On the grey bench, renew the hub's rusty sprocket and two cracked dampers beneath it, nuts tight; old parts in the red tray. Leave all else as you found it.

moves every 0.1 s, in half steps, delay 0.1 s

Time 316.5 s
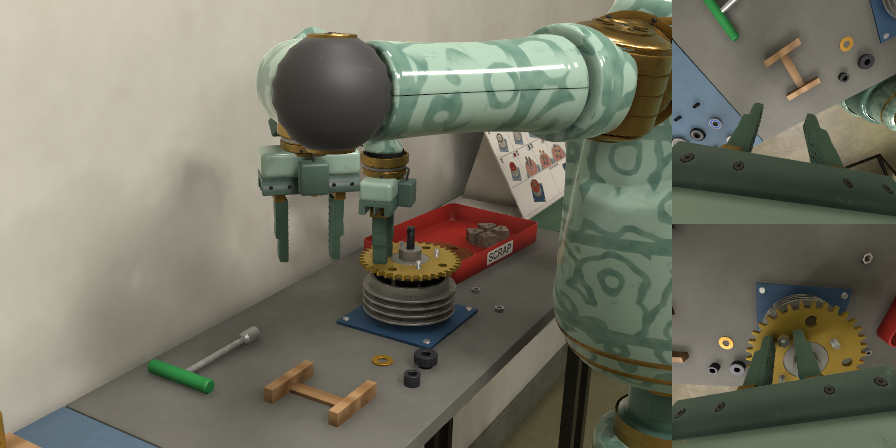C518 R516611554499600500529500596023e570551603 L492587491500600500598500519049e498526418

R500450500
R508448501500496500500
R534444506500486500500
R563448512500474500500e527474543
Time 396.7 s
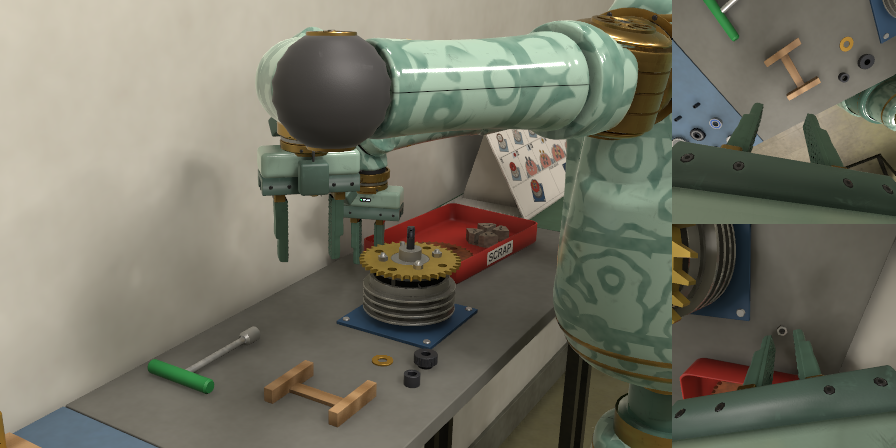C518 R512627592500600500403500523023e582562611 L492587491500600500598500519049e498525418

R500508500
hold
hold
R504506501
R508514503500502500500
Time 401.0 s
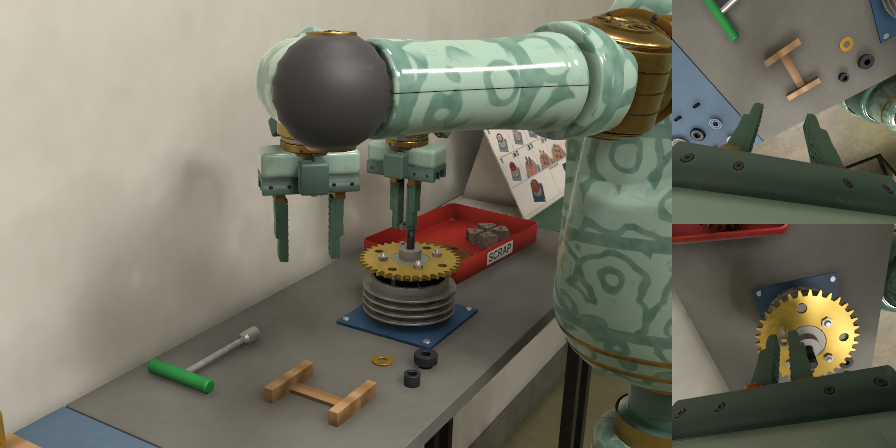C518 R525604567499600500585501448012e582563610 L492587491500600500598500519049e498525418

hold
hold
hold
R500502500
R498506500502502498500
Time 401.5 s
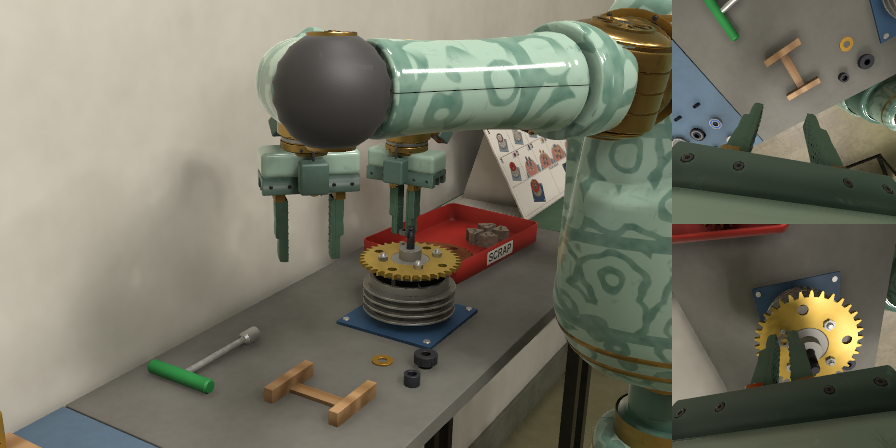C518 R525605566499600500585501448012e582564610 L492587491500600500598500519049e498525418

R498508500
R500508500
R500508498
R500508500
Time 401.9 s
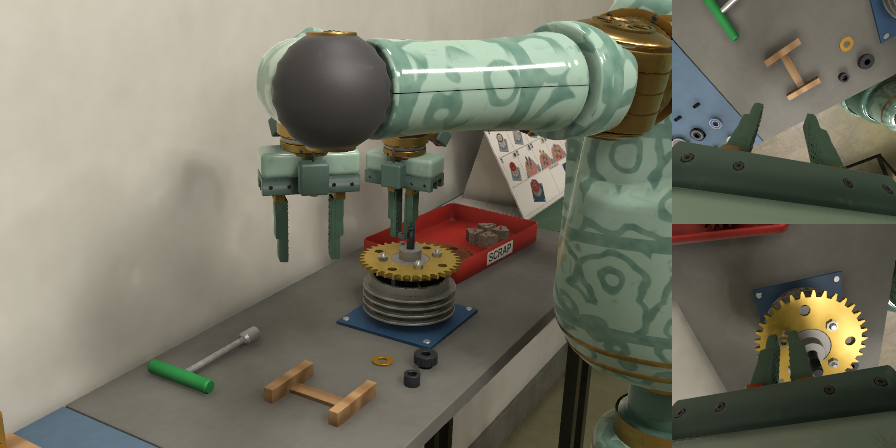C518 R525607566500600501585501447012e582565609 L492587491500600500598500519049e498525418

R500508500
R502510500
R502510498
R502510500
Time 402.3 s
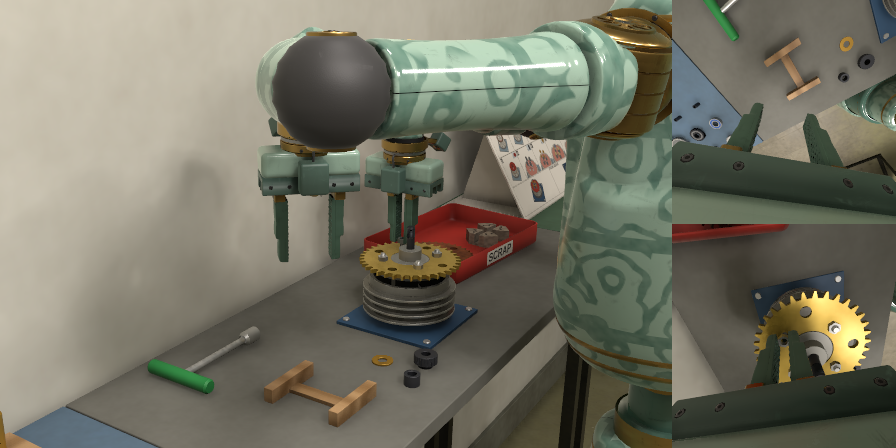C518 R524609566500600501585501447012e583566608 L492587491500600500598500519049e498525418

R500506500
R500500500
hold
hold
hold
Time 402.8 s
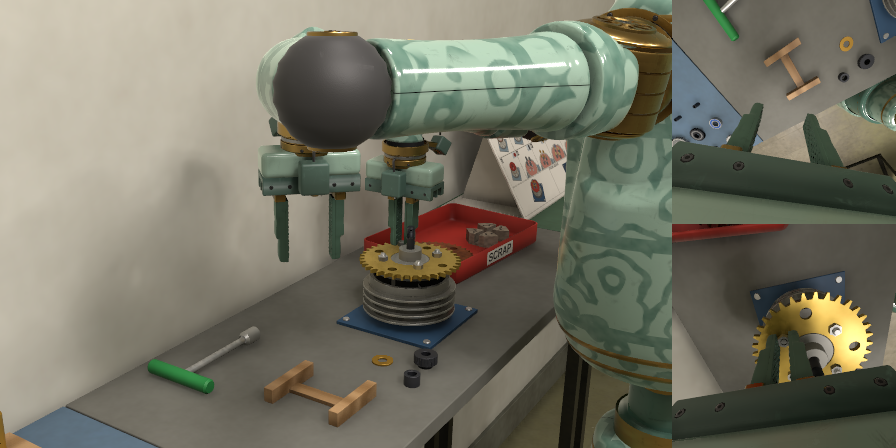C518 R525610566500600501585501447012e583567608 L492587491500600500598500519049e498525418

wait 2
R500500500500548502500
R500500500500596502500
R500500500500618500500
R500500500500620500500e496482510
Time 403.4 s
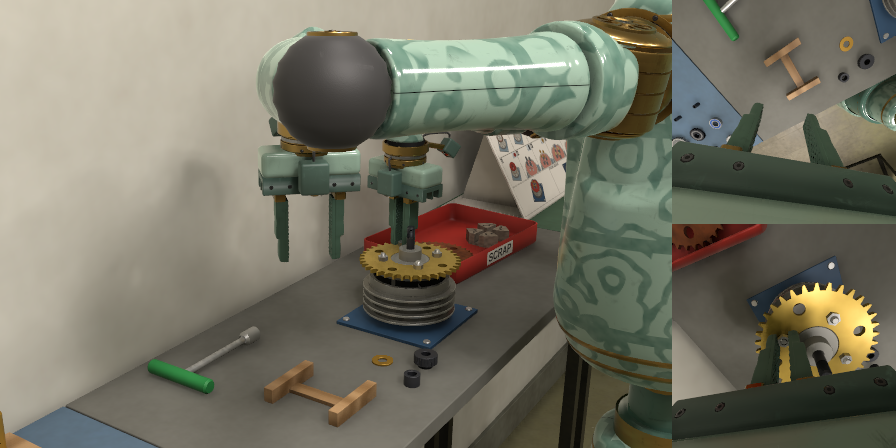C518 R525610566499600501562501422012e583565609 L492587491500600500598500519049e498525418

R500500500500620500500
R500500500500618500500
R500500500502618500500
R500500500502620500500
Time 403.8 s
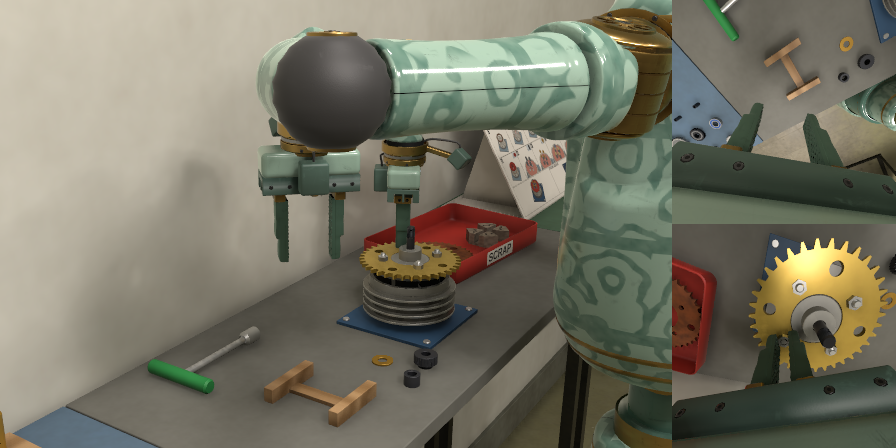C518 R524610566500600500480500402012e581560611 L492587491500600500598500519049e498525418

R500500500500620500500e497484506
R500500500500618502500
R500500500502618500500
R500500500500620500500
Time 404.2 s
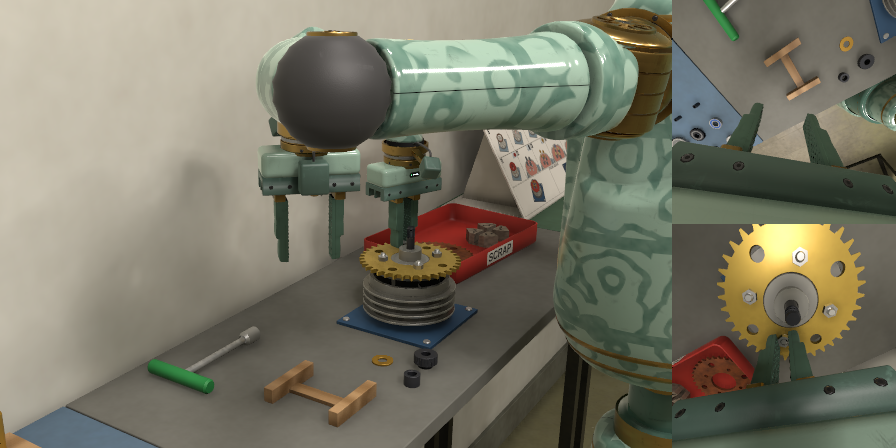C518 R524610566499600500412500453012e581556613 L492587491500600500598500519049e498525418

R500500500500620500500
R500500500500620500500e495482503
R500500500500620500500
R502500500500618500500
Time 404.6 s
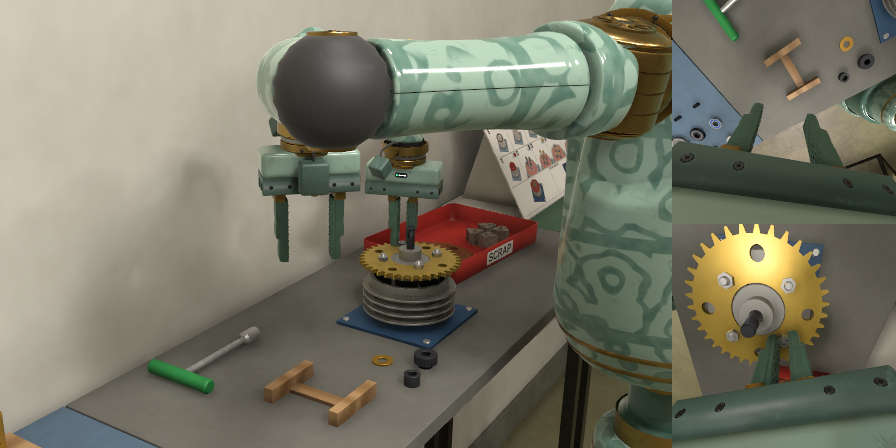C518 R524610566500600500407499538012e579551614 L492587491500600500598500519049e498525418

R502500500500618500500
R502500500500620500500
R500500500500620500500
R500500498500618500500e494482499
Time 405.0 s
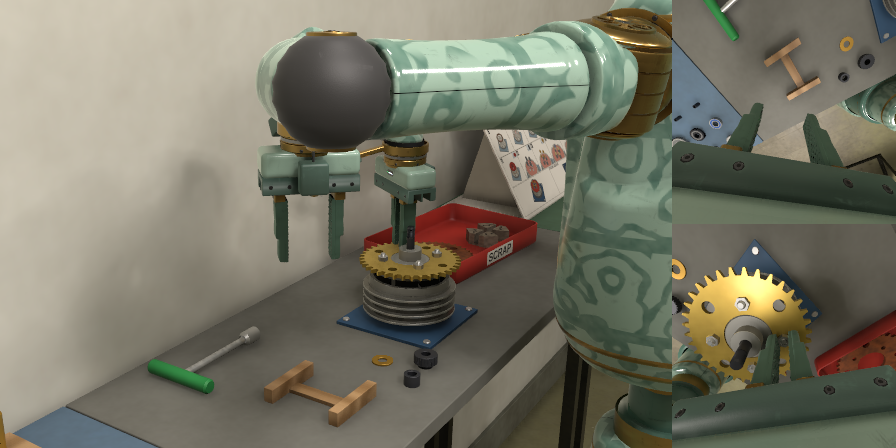C518 R524610566499600500470499595012e578546615 L492587491500600500598500519049e498525418

R500500498500618500500
R500500498500618500500
R502500500500620500500
R502500500500612500500
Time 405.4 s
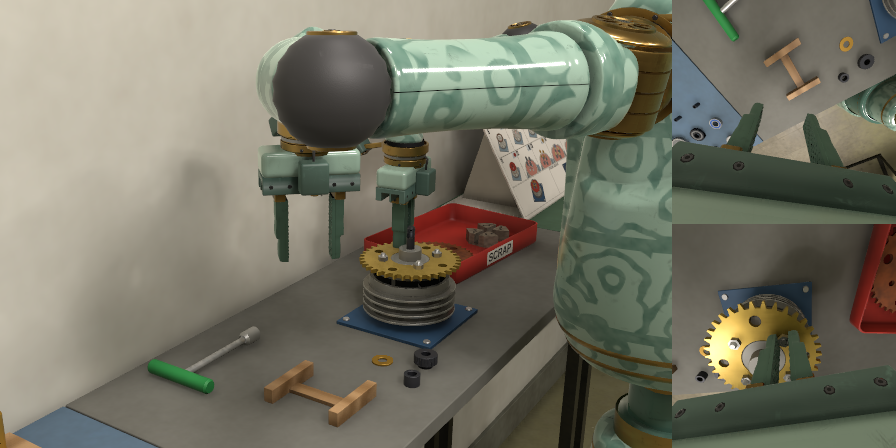C518 R524610567499600500553500585012e577542615 L492587491500600500598500519049e498525418

R500500500500570500500
R500498498500528500500
hold
hold
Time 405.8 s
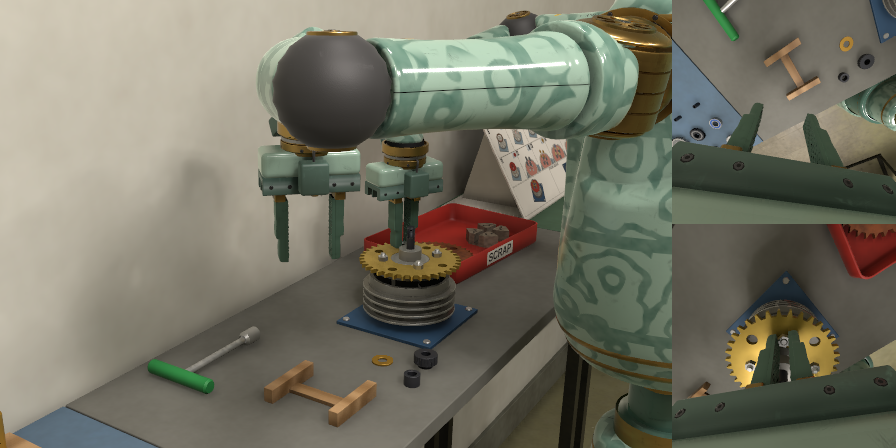C518 R524610567500600500589500546012e576538615 L492587491500600500598500519049e498525418

R500498500500498500510
R502498500500500500509
R502500500
hold
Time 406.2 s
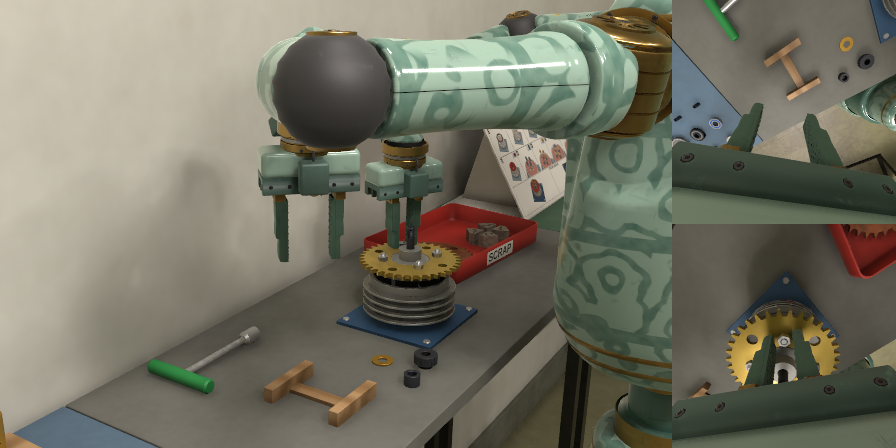C518 R524610566500600500589500545021e576538615 L492587491500600500598500519049e498525418

R500500500500492500500
R500498500500450500500
R500498498500406500500e506526501
R502500500500386500500
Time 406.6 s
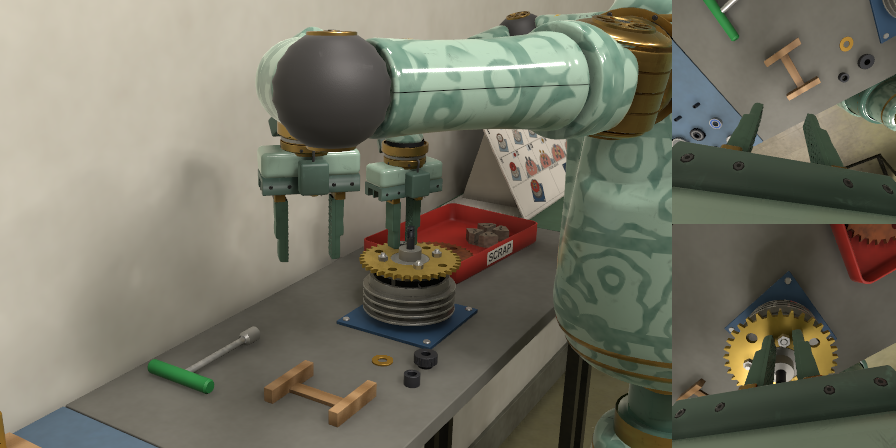C518 R524610567500600501582500558021e576539615 L492587491500600500598500519049e498525418

R502500500500382500500
R500500500500382500500
R500500500500382500500
R500500500500380500500
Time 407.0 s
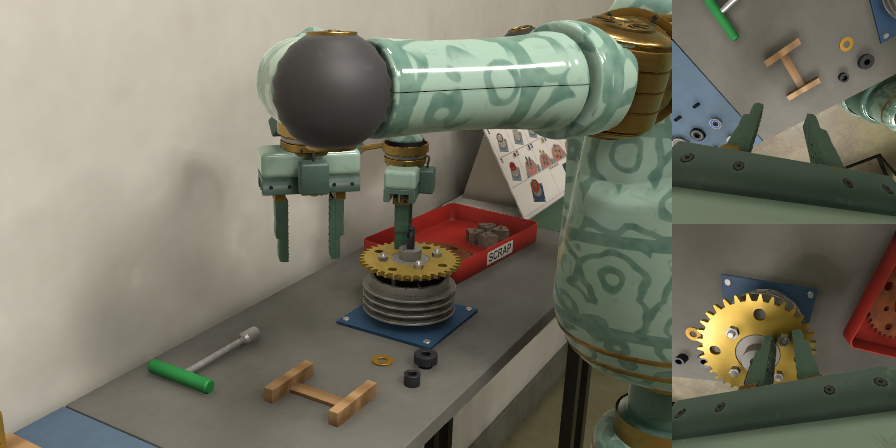C518 R525610566500600500511500599021e578544615 L492587491500600500598500519049e498525418

R502500500500382500500
R500500500500382500500
R500500500500380500500e505528495
R502498500500380500500
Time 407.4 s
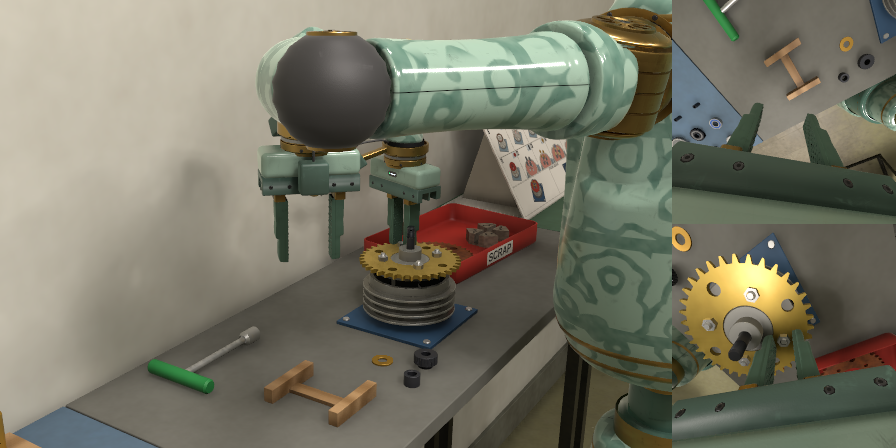C518 R524610567500600500431500572021e579549614 L492587491500600500598500519049e498525418

R502500500500382500500
R502500500500382500500
R500500498500382500500
R500500498500382500500
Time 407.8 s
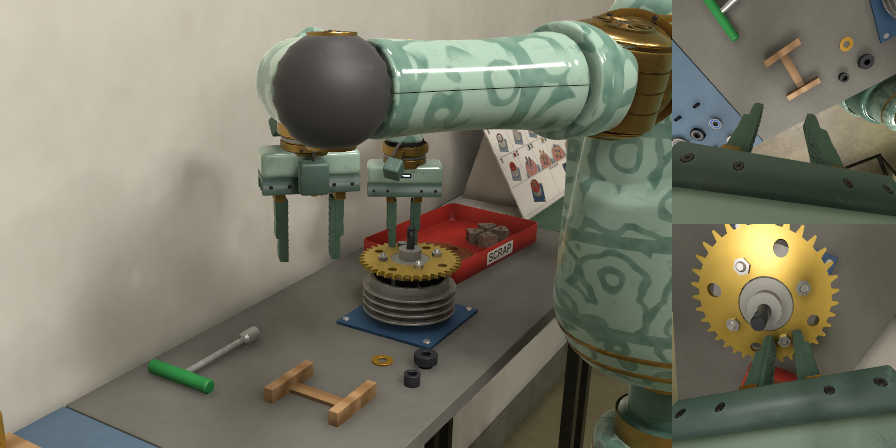C518 R525610567500600500400500504021e580554614 L492587491500600500598500519049e498525418

R500498500500380502500e505526493
R500500500500382502500
R502500500500382500500
R502498500500382500500
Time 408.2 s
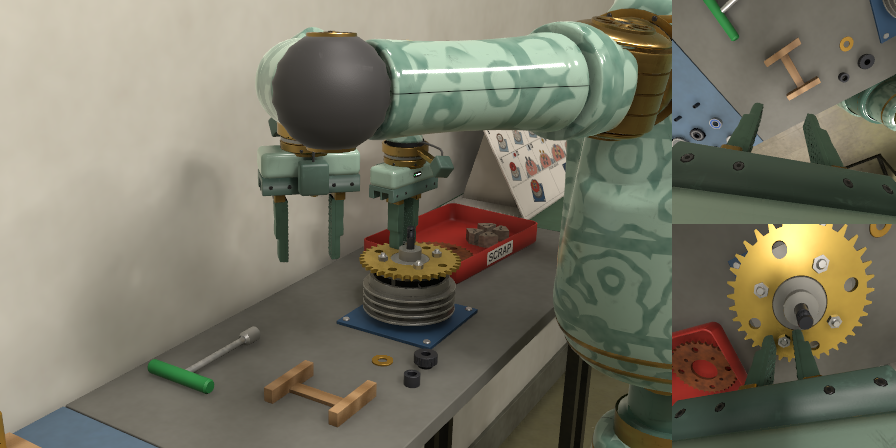C518 R524610566499600500441500419021e581559612 L492587491500600500598500519049e498525418

R500498500500382500500
R500500500500380500500e506526487
R500500500500380500500
R502500500500380500500
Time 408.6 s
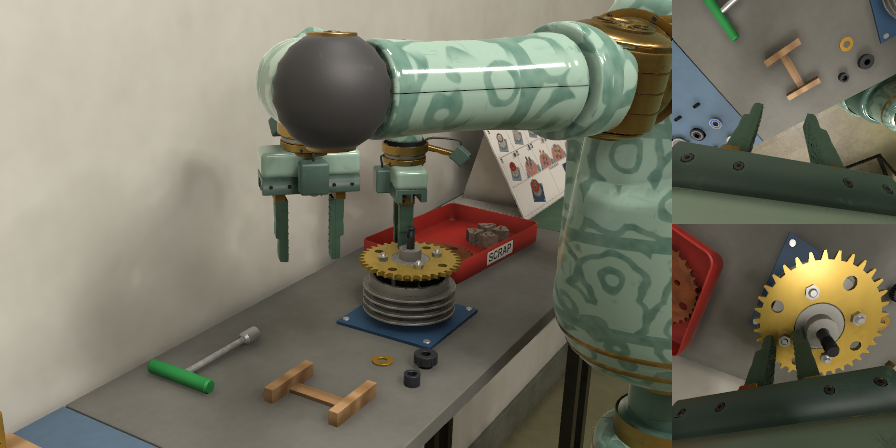C518 R524610566500600500524500403021e582563610 L492587491500600500598500519049e498525418

R502500500500390500488
R500500498500430500500
R500500498500474500500
hold
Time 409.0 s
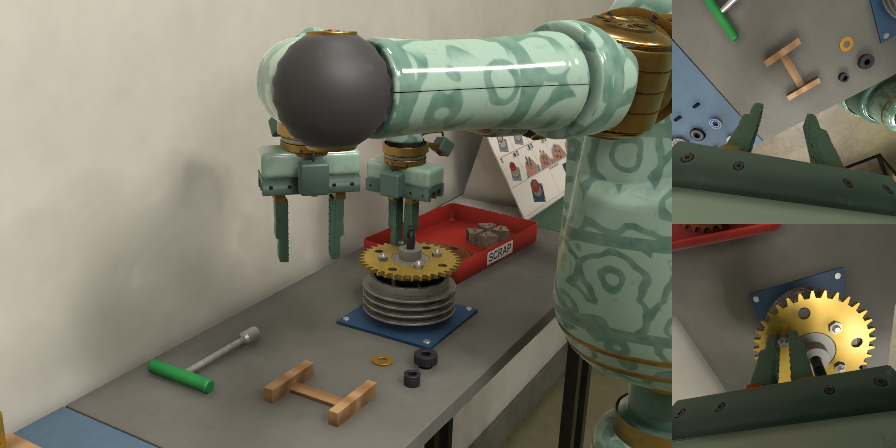C518 R525610567500600501583501444012e583566609 L492587491500600500598500519049e498525418

R500500498500508500497
R500500498500548502497
R500500498500592502497e497490508
R500500498500616500505
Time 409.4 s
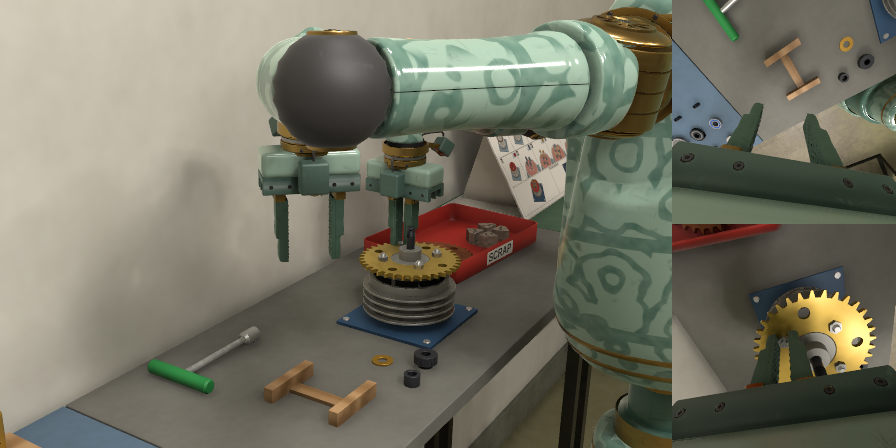C518 R525610567499600501576501435012e583566609 L492587491500600500598500519049e498525418

R500500500500620500500
R500500500500620500500
R500500500500620500500e497482506
R500500500500620500500
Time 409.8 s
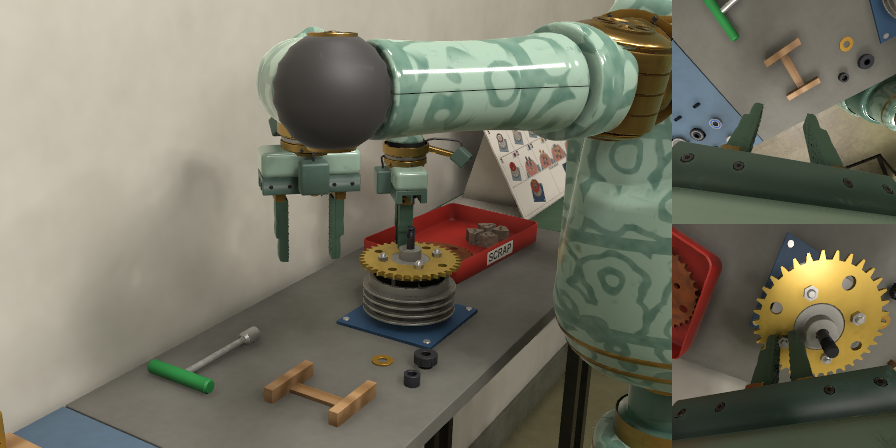C518 R525610566500600500500500400012e582561611 L492587491500600501598500519049e498525418

R500500500502618500500
R500500500502618500500
R500500502502620500500
R500500502500618500500e497484506
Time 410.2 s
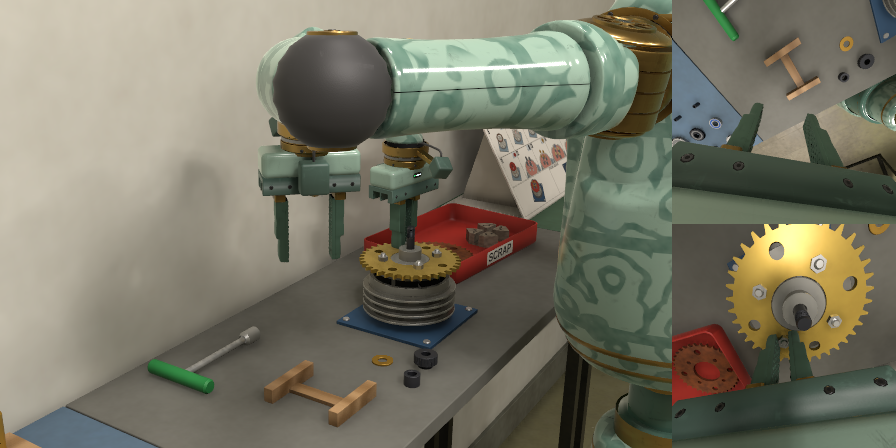C518 R525610566500600500423500436012e581557613 L492587491500600500598500519049e498525418

R500500502500618500500
R502500502502620500500
R502500502502620500500
R502500500500618500500
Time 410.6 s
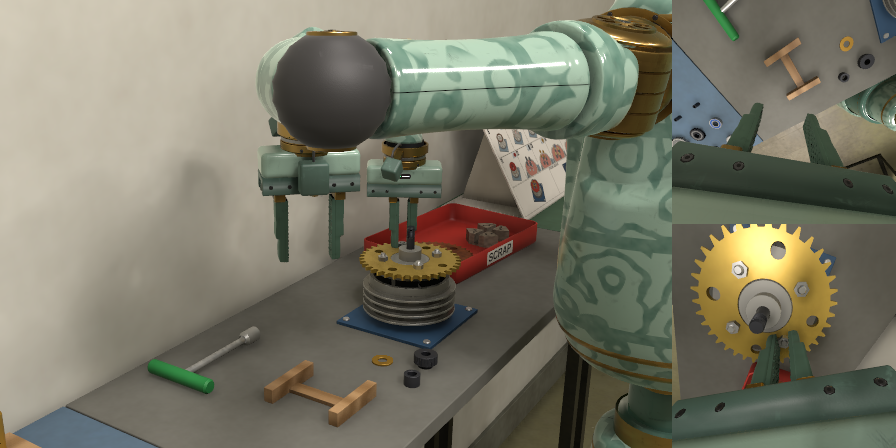C518 R524611566500600500402500517012e580553614 L492587491500600500598500519049e498525418

R500500500500618500500e495482503
R502500500500618500500
R502498500500618500500
R502498500500620500500
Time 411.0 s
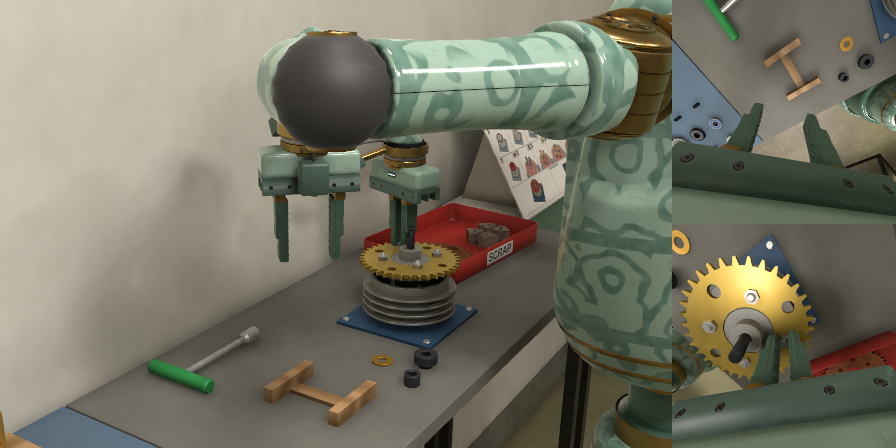C518 R524611566499600500450499586012e579548615 L492587491500600500598500519049e498525418

R502500498500620500500
R502500498500618500500e494482499
R502498498500618500500
R500498498500618500500
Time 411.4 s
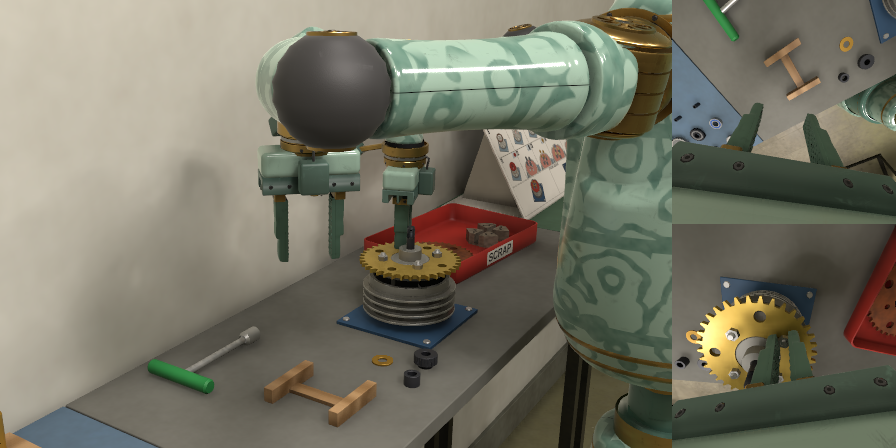C518 R524611567499600501524500597012e577543615 L492587491500600500598500519049e498525418

R500498498500610500500
R500498498500570500500
R500498498500528500500
hold
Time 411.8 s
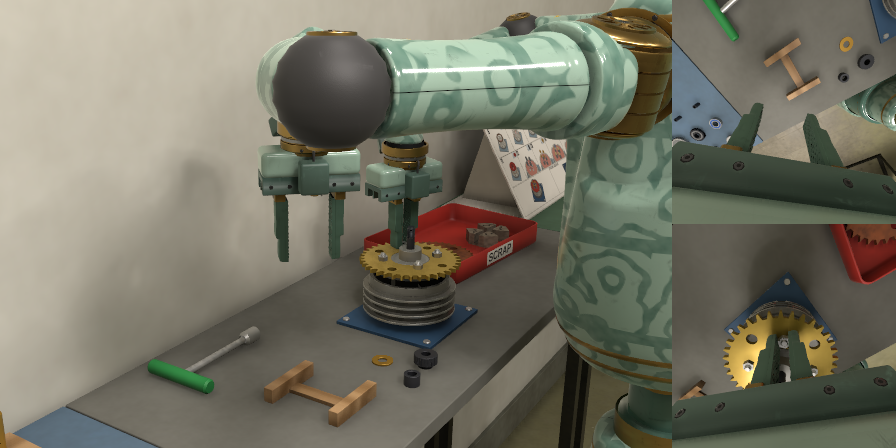C518 R525611567500600501587500550012e576539615 L492587491500600500598500519049e498525418

hold
R502498498500498500510
R500498498500498500509
hold
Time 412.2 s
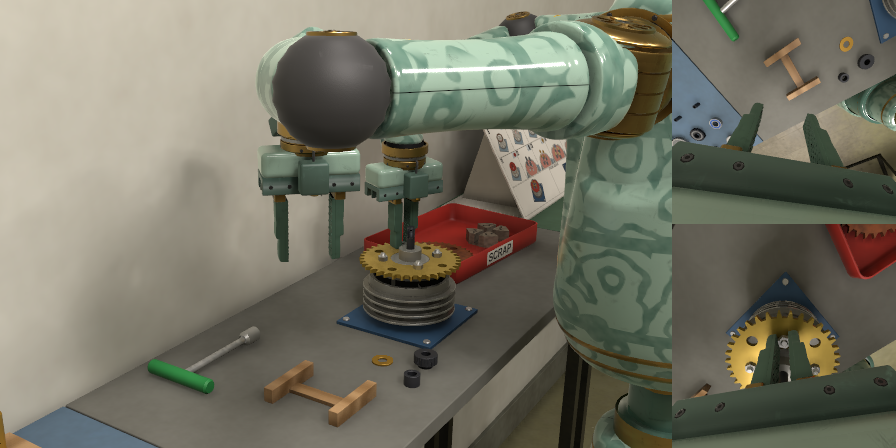C518 R524611567500600501589500545012e576538615 L492587491500600500598500519049e498525418

hold
R502500500500492500500
R502500500500452500500
R502500500500408500500
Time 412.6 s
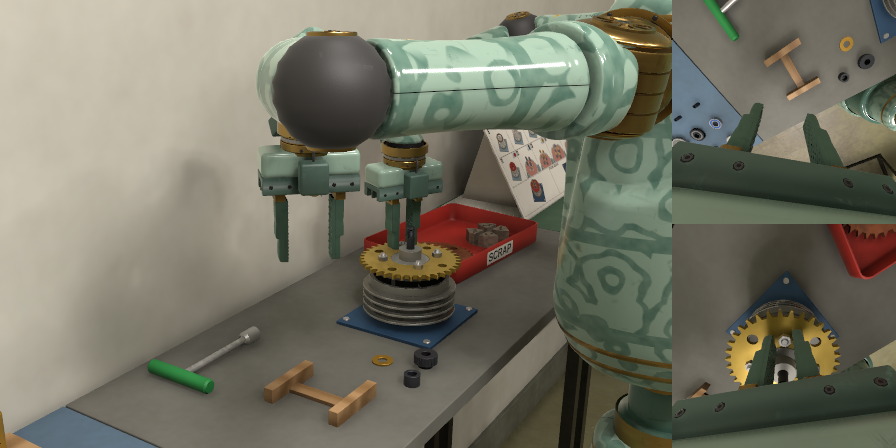C518 R524611566500600501588500547021e576539614 L492587491500600500598500519049e498525418

R500500500500386500500e508530501
R500500500500382500500
R500500500500380500500
R502500500500380500500
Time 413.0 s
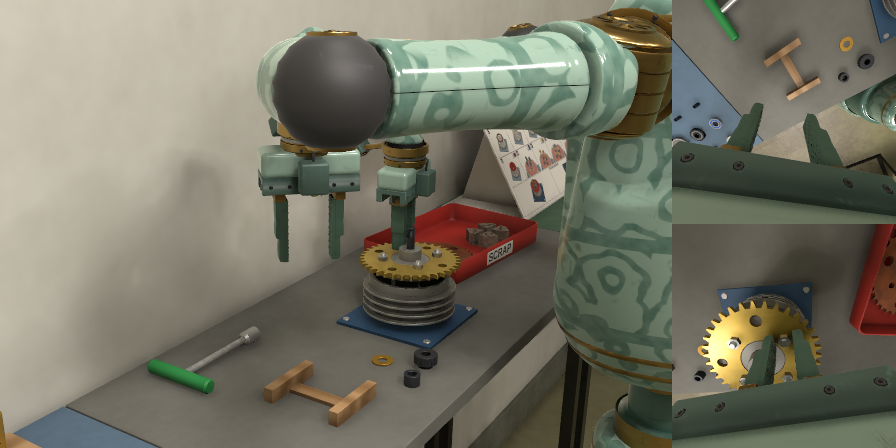C518 R524611566500600501542500591021e577544615 L492587491500600500598500519049e498525418

R502498500500382500500
R502500500500382500500
R500500500500382500500
R500500500500382500500e505528495
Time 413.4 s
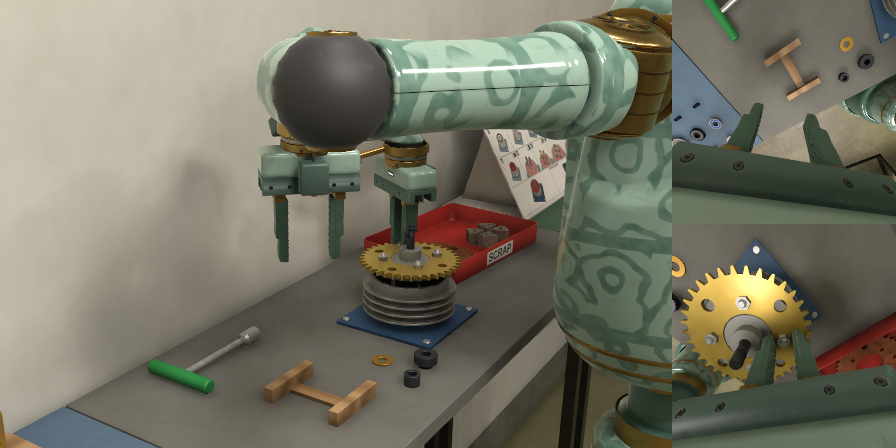C518 R525611567499600500448499585021e579548615 L492587491500600500598500519049e498525418

R500498500500382500500
R502500500500380500500
R502500500502380500500
R500500498502382500500
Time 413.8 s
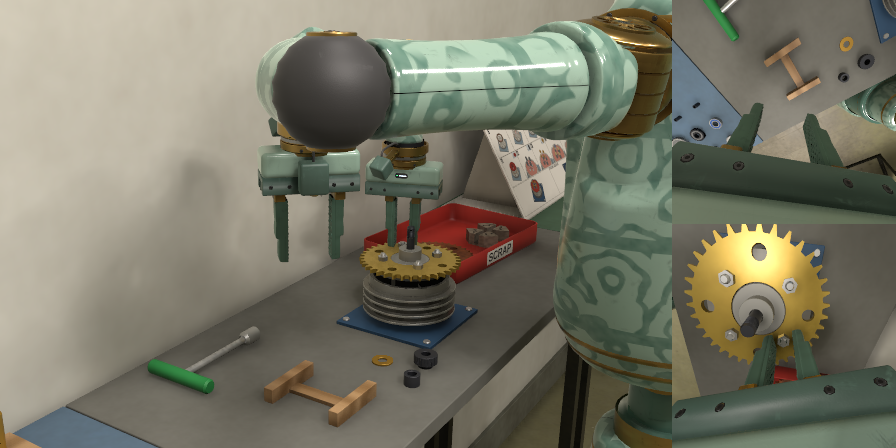C518 R525611567500600500401500515021e580553614 L492587491500600500598500519049e498525418

R500500498500382500500
R500498500500380500500e505526493
R502500500500380500500
R500500500500380500500
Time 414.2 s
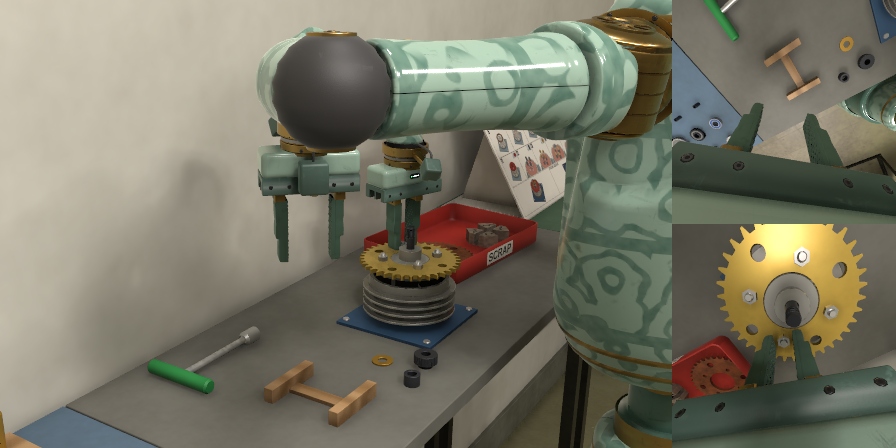C518 R524611567500600501425500434021e581557613 L492587491500600500598500519049e498525418

R500498500500382500500
R500498498500382500500
R502500498500380500500e506524489
R502500500500380500500
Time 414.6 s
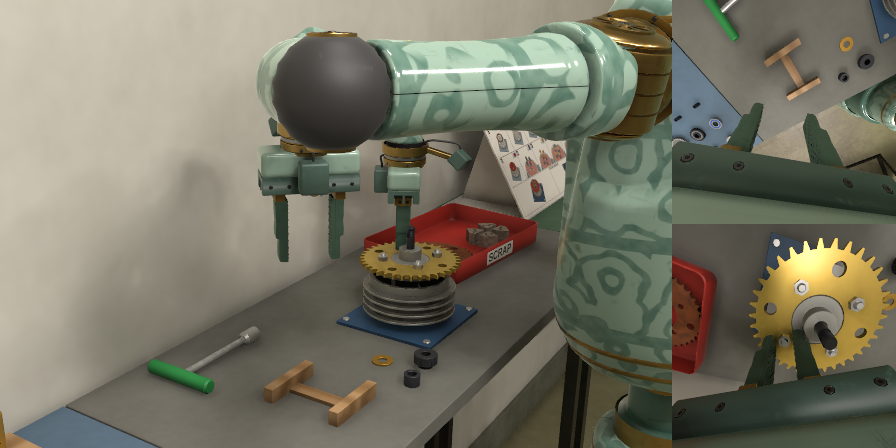C518 R524611566500600501502501400021e582562611 L492587491500600501598500519049e498525418

R502500500500382500500
R500500500500390500488
R500500500500430500500
R500500500500474500500
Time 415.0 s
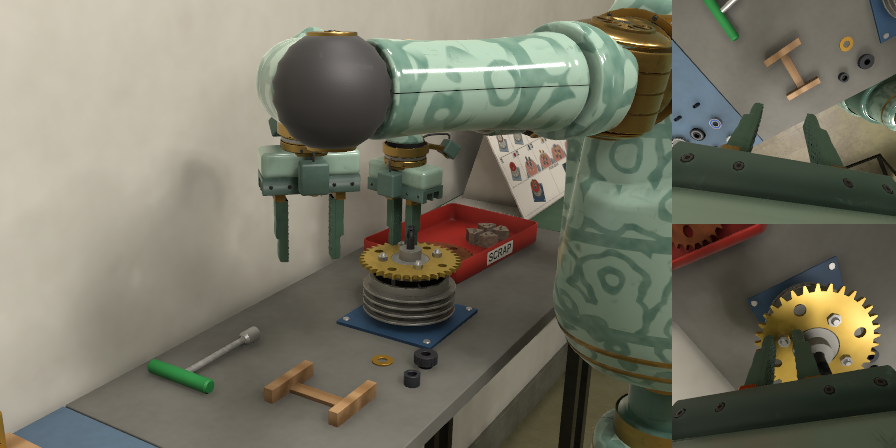C518 R525611566499600501577501436016e583566609 L492587491500600500598500519049e498525418

hold
R500500500500508500500
R500500500500548500497e500496502
R500500500500592500497
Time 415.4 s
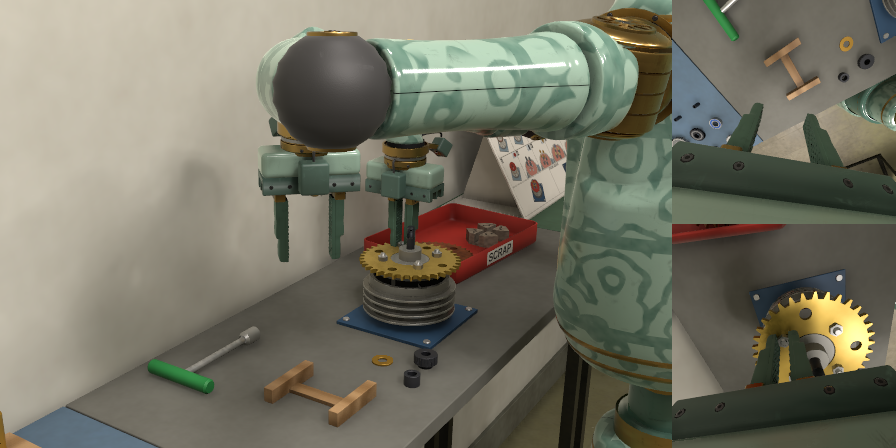C518 R525611566499600501583501444012e583566609 L492587491500600500598500519049e498525418

R500500500500614500497
R500500500500620500505
R500500500500620500500e497484508
R502500500500620500500
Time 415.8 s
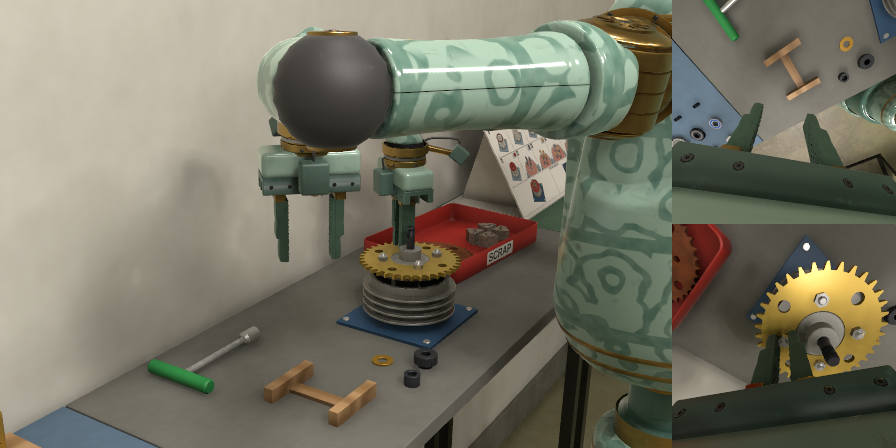C518 R524611566500600500533501405012e582562611 L492587491500600500598500519049e498525418

R502500500502618500500
R500500500502618500500
R500500500500620500500
R500500500500620500500e497484506
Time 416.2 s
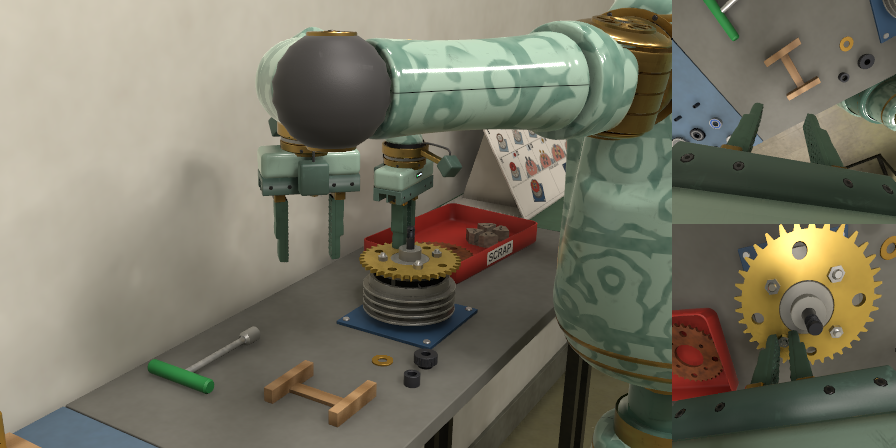C518 R524611566500600501440500420012e581558612 L492587491500600500598500519049e498525418

R500500500500618500500
R500500500500618500500
R500500500502620500500
R500500500502620500500
